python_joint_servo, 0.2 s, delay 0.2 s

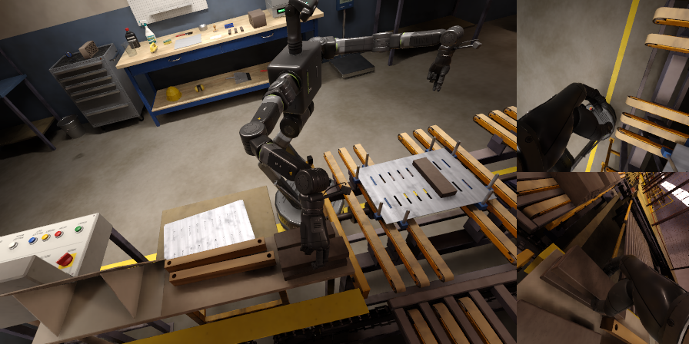R joints 116 85 -112 61 60 -68 28, 358 -801 334, -21 -16 -97, 61 -80 0, 53, tips 16 15 124, 24 83 125, 6 83 125, -10 42 56, -22 41 52. L joints 85 28 -66 49 76 -103 109, 606 234 311, -3 -65 -76, 2 -76 65, 28, tips 15 -26 124, 24 -68 125, 6 -68 125, -10 -40 66, -21 -39 59. Torso joints 379. Base. Camera 504 -1136 1065, -45 55 -70, 87 46 -18
right.servo_j([2.030, 1.485, -1.953, 1.058, 1.044, -1.189, 0.480])
right.gripper.move(0.053)
right.move_thumb(0.016, 0.015, 0.124)
right.move_index(0.024, 0.083, 0.125)
right.move_middle(0.006, 0.083, 0.125)
right.move_ring(-0.010, 0.042, 0.056)
right.move_little(-0.022, 0.041, 0.052)
left.servo_j([1.477, 0.482, -1.158, 0.849, 1.330, -1.800, 1.894])
left.gripper.move(0.028)
left.move_thumb(0.015, -0.026, 0.124)
left.move_index(0.024, -0.068, 0.125)
left.move_middle(0.006, -0.068, 0.125)
left.move_ring(-0.010, -0.040, 0.066)
left.move_little(-0.021, -0.039, 0.059)
torso.move(0.379)
base.move(0.000, 0.000, 0.000)

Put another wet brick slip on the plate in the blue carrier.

right.servo_j([2.048, 1.476, -1.932, 1.050, 1.035, -1.220, 0.459])
right.gripper.move(0.038)
right.move_thumb(0.016, 0.036, 0.120)
right.move_index(0.023, 0.072, 0.124)
right.move_middle(0.006, 0.072, 0.123)
right.move_ring(-0.011, 0.043, 0.056)
right.move_little(-0.021, 0.042, 0.051)
left.servo_j([1.476, 0.482, -1.158, 0.850, 1.330, -1.799, 1.895])
left.move_index(0.024, -0.069, 0.125)
